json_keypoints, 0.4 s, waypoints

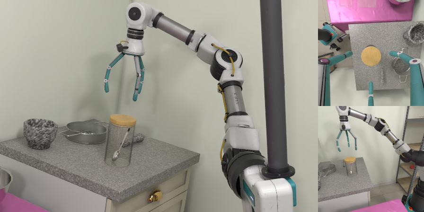R 453 -595 276, 0 0 -100, 35 -94 1, 131, tips 0 -72 199, 63 36 200, -62 36 199. Base. Camera 585 1297 713, -13 -96 -24, -98 10 15
{"arm": {"points": [452.2, -594.6, 396.3, 426.2, -524.3, 275.9, 479.3, -666.0, 276.8], "thumb": [0.0, -71.9, 199.2], "index": [62.8, 36.3, 199.7], "middle": [-62.2, 35.7, 199.4]}, "base": [0.0, 0.0, 0.000]}

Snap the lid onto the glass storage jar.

{"done": true}
